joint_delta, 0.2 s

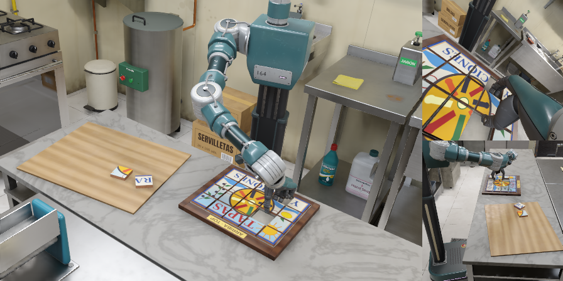R joints 71 -4 -86 50 107 -94 -109, 476 143 30, 0 0 -100, -96 28 0, 52, tips 16 13 125, 24 80 126, 7 80 125, -10 43 56, -22 42 51. Torso joints 765. Base. Camera 1572 273 897, -82 -26 -52, -34 94 6

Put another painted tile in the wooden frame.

R500500500499500500500503t500499500i500503500m500502500r500499501l500500499 B500500500
